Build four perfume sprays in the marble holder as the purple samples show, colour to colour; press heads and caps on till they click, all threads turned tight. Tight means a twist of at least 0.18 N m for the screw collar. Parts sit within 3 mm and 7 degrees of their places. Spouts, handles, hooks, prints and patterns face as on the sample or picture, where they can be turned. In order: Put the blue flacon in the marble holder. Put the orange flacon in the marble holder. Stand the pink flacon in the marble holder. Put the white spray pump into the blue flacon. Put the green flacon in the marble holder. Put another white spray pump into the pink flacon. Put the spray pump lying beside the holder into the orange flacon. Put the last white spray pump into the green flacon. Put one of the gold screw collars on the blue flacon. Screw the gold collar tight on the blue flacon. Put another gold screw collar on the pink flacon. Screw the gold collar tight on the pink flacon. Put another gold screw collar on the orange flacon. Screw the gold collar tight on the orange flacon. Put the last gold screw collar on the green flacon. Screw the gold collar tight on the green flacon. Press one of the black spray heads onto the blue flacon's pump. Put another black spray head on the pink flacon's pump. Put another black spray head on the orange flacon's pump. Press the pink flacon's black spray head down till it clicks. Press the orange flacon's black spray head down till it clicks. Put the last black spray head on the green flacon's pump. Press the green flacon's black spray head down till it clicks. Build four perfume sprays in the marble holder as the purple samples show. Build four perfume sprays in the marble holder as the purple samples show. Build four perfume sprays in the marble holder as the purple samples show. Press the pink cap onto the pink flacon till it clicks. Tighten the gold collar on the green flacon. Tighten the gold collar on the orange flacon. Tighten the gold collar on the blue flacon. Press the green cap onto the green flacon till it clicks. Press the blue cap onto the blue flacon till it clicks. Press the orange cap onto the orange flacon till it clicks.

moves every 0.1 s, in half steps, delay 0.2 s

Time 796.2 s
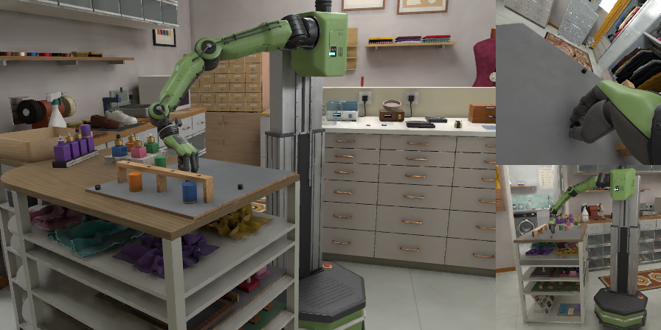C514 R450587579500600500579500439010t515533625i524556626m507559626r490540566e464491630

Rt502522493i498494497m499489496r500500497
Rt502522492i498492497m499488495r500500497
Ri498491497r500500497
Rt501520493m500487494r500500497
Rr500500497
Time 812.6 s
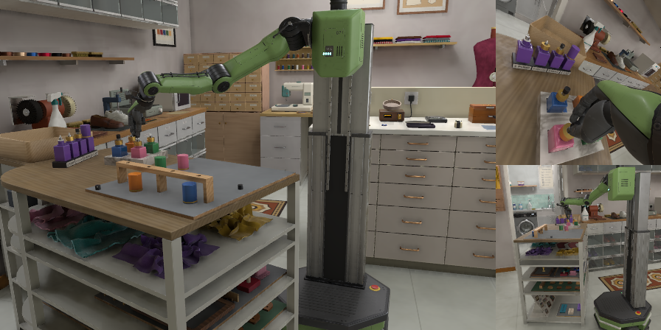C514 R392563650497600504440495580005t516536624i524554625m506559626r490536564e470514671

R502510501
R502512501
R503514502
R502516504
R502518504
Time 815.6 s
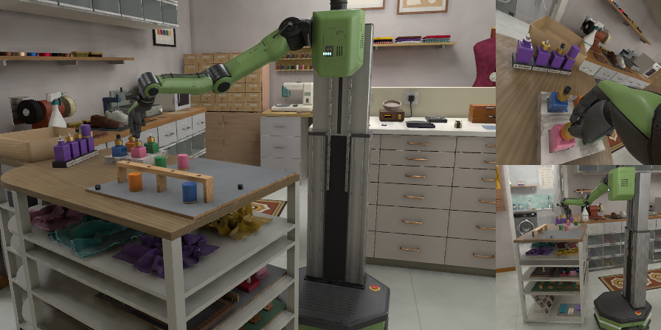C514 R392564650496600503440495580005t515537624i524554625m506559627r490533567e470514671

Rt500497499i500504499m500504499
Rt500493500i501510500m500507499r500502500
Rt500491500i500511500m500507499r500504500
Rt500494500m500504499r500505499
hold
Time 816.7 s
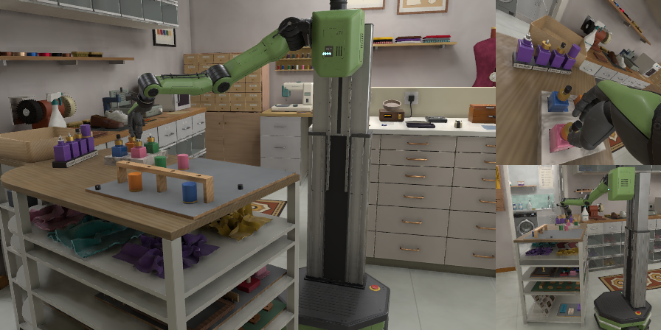C514 R392564650497600504440495580028t515525624i524568626m506568625r490540566e470514671

R503448500i500501500
R502464501500502500500
hold
hold
hold
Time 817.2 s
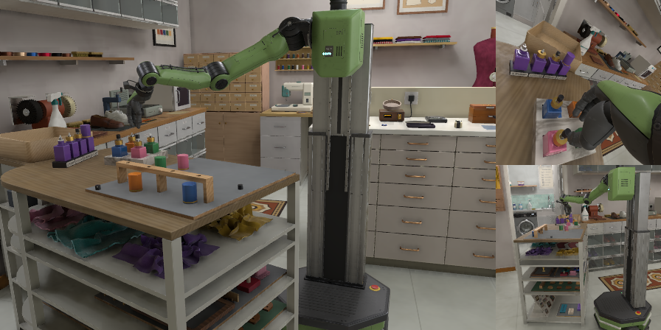C514 R392553650497600505441494581029t515525624i524569625m506568625r490540566e468511672

R501500498
hold
R501500498
R501500498
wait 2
B500500502
B500500507
B500500515
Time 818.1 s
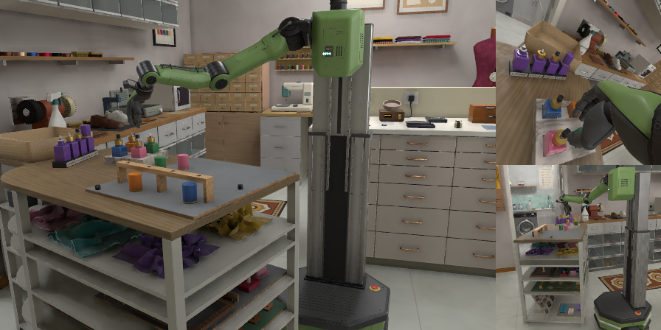C514 R392553650497600505441494581029t515525624i524569625m506568625r490540566e468511671

B500500525
R502500497 B500500534
B500500541
B500500548
B500500555
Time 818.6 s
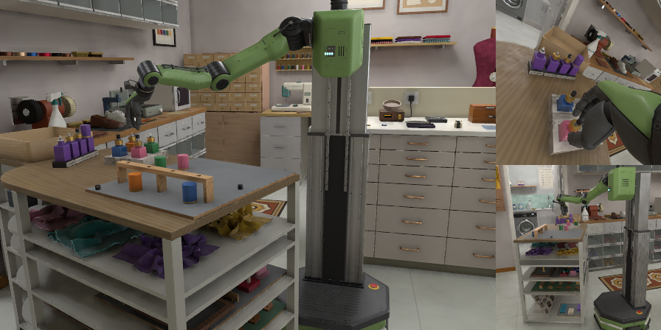C514 R395554634497600504435495576029t515525624i524569625m506568625r490540566e469511664

R503498500 B500500562
B500500568
R502500497500498500500 B500500573
B500500578
B500500582
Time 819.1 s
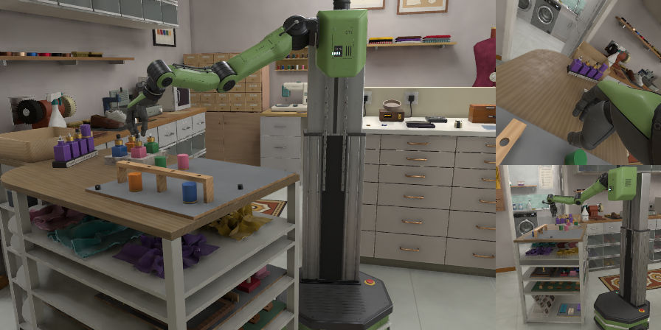C514 R410553595496600503421494561029t515525624i524569625m506568625r490540566e476511640

B500500585
R503498500 B500500587
B500500588
B500500589
B500500589
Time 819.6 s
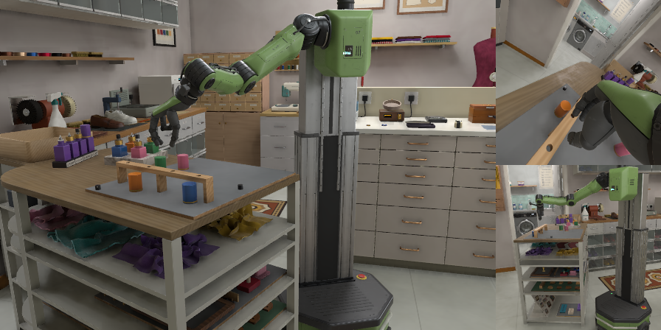C514 R444554546495600502406494534029t515525624i524569625m506568625r490540566e493511610

B500500588
B500500586
B500500583
B500500579
B500500575
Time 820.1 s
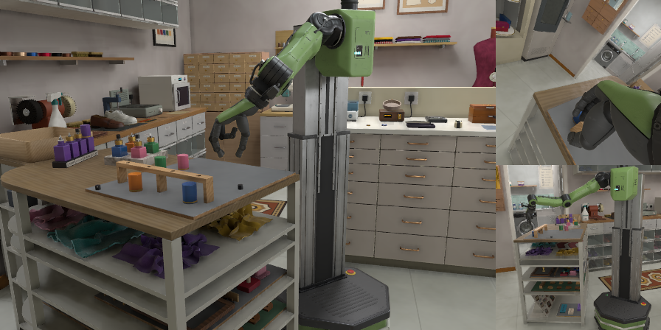C514 R494554508494600500400494504029t515525624i524569625m506568625r490540566e521511584

R499500502 B500500570
B500500563
B500500557
R497498500 B500500550
B500500543
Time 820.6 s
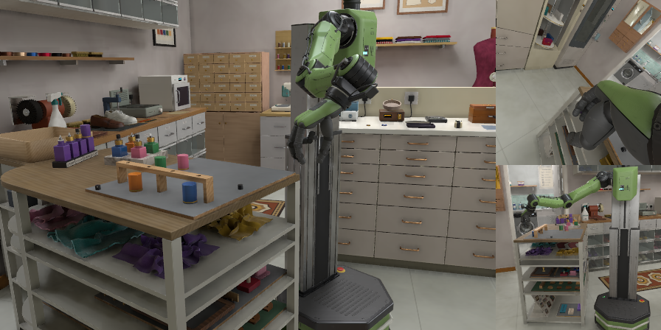C514 R540554490494600499402494479029t515525624i524569625m506568625r490540566e549511569

B500500534
B500500526
R497500500 B500500518
R496500499500502500500 B500500509
B501500501
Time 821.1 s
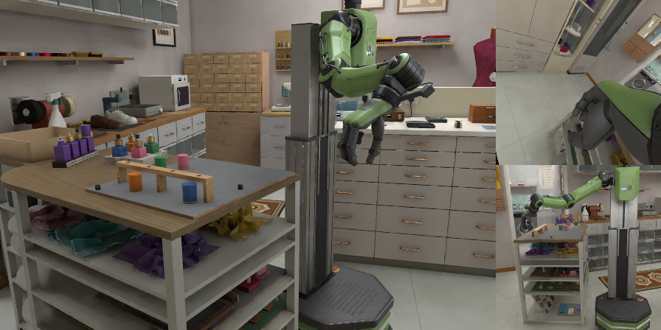C514 R566553485494600498406494466029t515525624i524569625m506568625r490540566e566511565

B505500494
B509500489
B515500482
B519500477
B525499471
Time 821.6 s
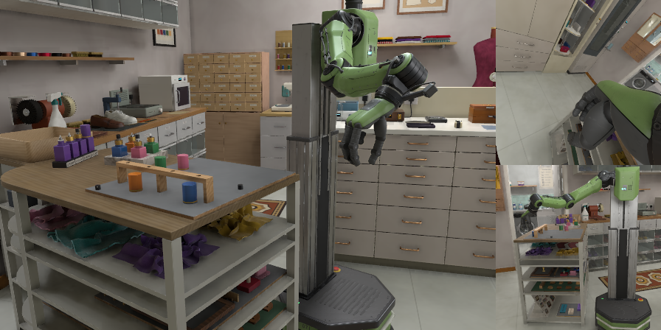C514 R565553484495600498405494468029t515525624i524569625m506568625r490540566e568511563

B529499466
R498500499 B534499460
B537499457
R500500500 B542498450
B546498445
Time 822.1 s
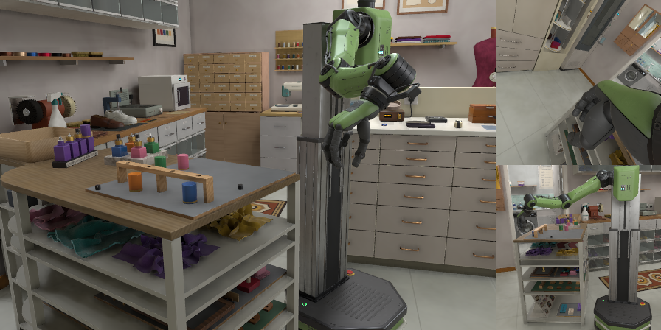C514 R553553479494600499402494479029t515525624i524569625m506568625r490540566e565511558

B550497441
B554497438
R498502499 B557496433
B561496430
B564495426
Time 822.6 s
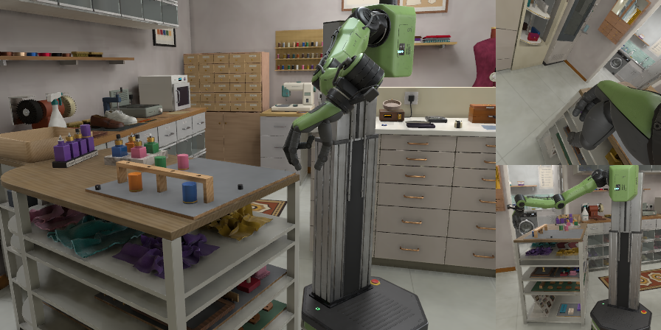C514 R530553474494600500400494499029t515525624i524569625m506568625r490540566e558511550

B567495424
B568495421
B571494419
B573494415
R505514455 B575494414
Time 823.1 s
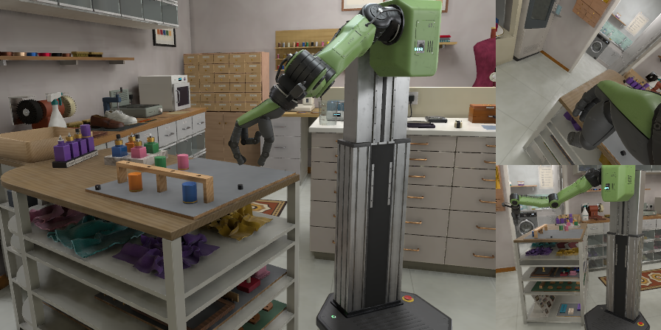C514 R499551480495600500404495527029t515525624i524569625m506568625r490540566e548511540

B576494413
B577493410
B577493408
B578493409
B578493410
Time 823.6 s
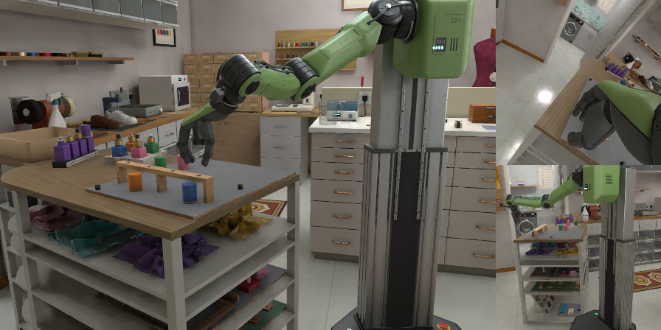C514 R467553490495600503417494555029t515525624i524569625m506568625r490540566e533512533

B579493409
B579493409
B577493413
B576493412
B574493414
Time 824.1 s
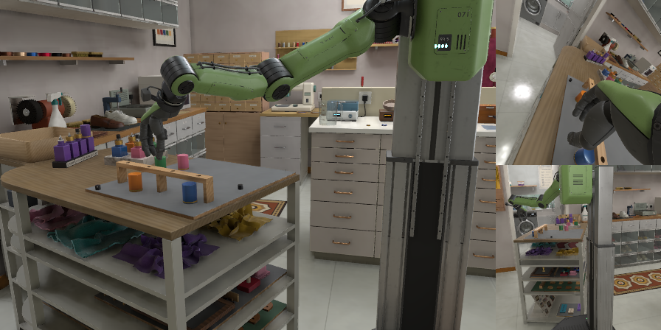C514 R439553510497600505439494579029t515525624i524569625m506568625r490540566e515512531

B573494416
B572494420
B569494422
B565494424
B561495428
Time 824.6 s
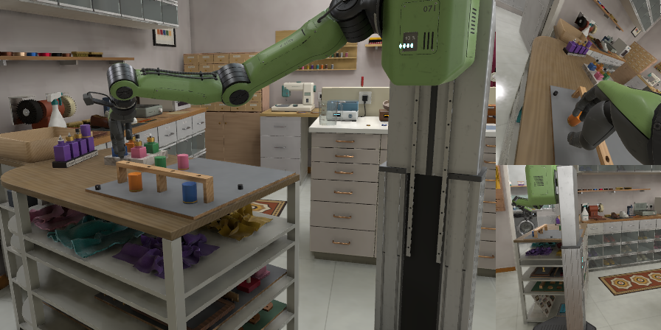C514 R411556531500600507466494594029t515525624i524569625m506568625r490540566e498512534

B558495433
B556495438
B554496443
R538502512 B550497449
B546497453
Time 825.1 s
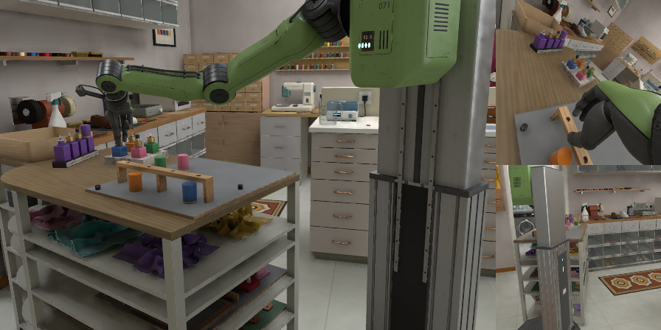C514 R403553562500600507492493599029t515525624i524569625m506568625r490540566e486512542

B541497457
B537498463
B532498470
R539500507 B528499476
B523499481
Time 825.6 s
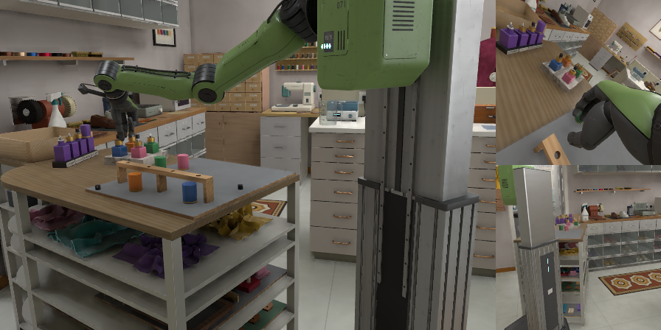C514 R401553582501600507510493599029t515525624i524569625m506568625r490540566e479512549

B519499487
R528512519 B514499489
B509499493
hold
B500499508
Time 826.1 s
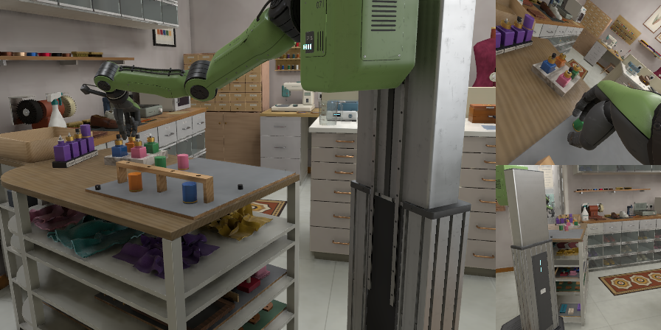C514 R400555592502600505517494598029t515525624i524569625m506568625r490540566e473510551

B499499523
R533496498 B500499541
R528502502 B500499552
R527506504500498500500 B500499553
B500499542
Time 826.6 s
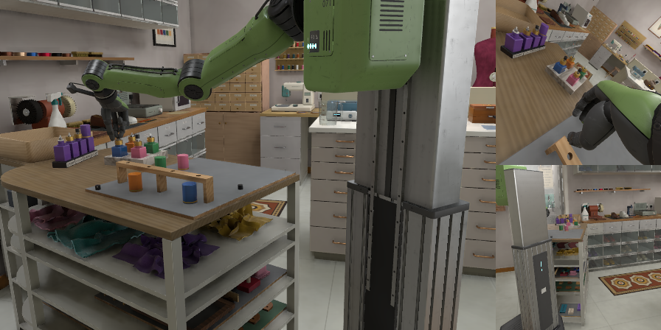C514 R392553576501600506509494599029t515525624i524569625m506568625r490540566e468510545

B501499523
R535494510
R531498515
R528500512497500500500
R529500508
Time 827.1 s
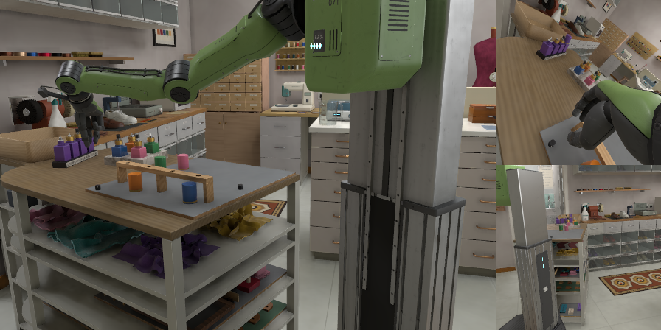C514 R382553558500600507498493600029t515525624i524569625m506568625r490540566e461511533

hold
hold
hold
hold
R531518507500496500500 B500500500
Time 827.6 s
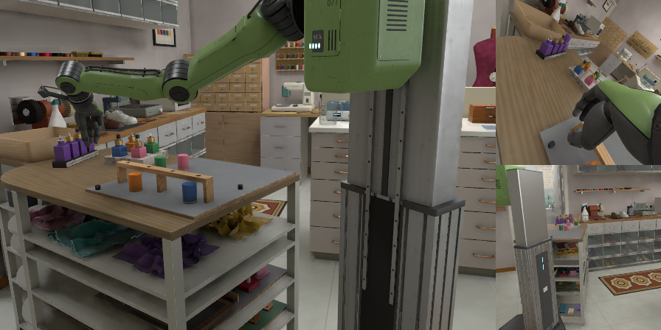C514 R382554559501600506498494600029t515525624i524569625m506568625r490540566e460510533

R533536508501490498500
R535556510502486497500
R537564514501484496500
R537568514501484496500
R538562512501484496500
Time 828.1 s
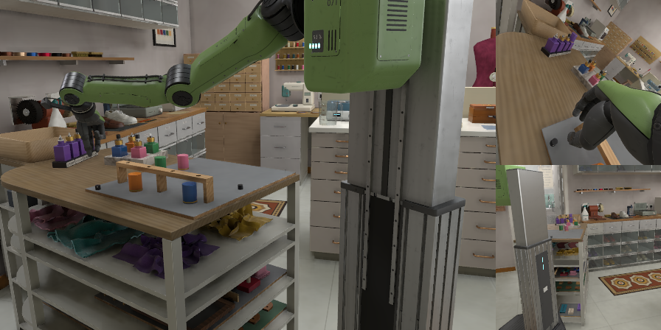C514 R383562559502600508491493599029t515525624i524569625m506568625r490540566e462513533

R538552509500488497500
R535540510498490499500
R533530508500492500500
R531522507500494500500
R529508508
